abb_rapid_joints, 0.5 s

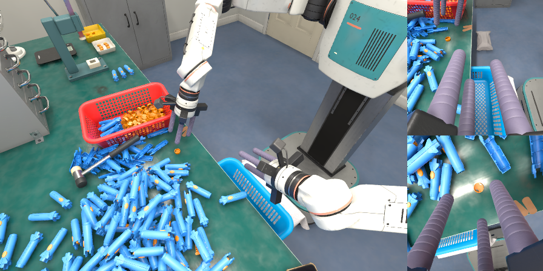R joints 98 41 72 91 59 75 10, 732 -187 843, 34 2 -94, 37 -92 11, 60. L joints 77 53 92 94 131 56 -82, 630 59 911, 1 -91 -41, -98 -9 18, 42. Torso joints 669. Camera 933 310 1439, -34 -56 -75, -84 54 -2
T_ROB_R: MoveAbsJ [98.0,40.6,71.8,91.1,59.3,74.5,10.3], vmax, fine, tool0;
T_ROB_R: g_MoveTo 60.2;
T_ROB_L: MoveAbsJ [76.8,52.6,92.1,94.1,130.9,55.9,-81.8], vmax, fine, tool0;
T_ROB_L: g_MoveTo 42.1;
Set_torso [669.3];

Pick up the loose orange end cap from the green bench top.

T_ROB_R: MoveAbsJ [98.0,40.6,71.8,91.1,59.3,74.5,10.2], vmax, fine, tool0;
T_ROB_L: MoveAbsJ [62.2,54.1,104.4,94.8,148.7,58.1,-99.9], vmax, fine, tool0;
